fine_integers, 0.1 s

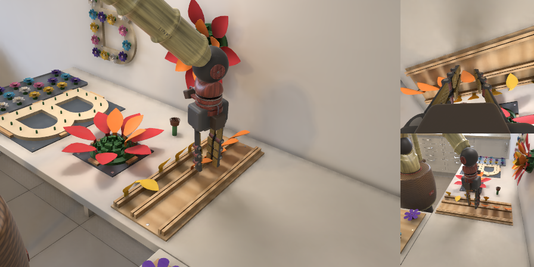R 649 -144 66, 8 4 -100, -100 6 -8, 35. Base. Camera 53 -737 647, 59 62 -51, 74 -66 6
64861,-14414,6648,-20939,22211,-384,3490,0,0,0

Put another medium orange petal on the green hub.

64832,-14410,7127,-20972,22189,-378,3371,17,8,1
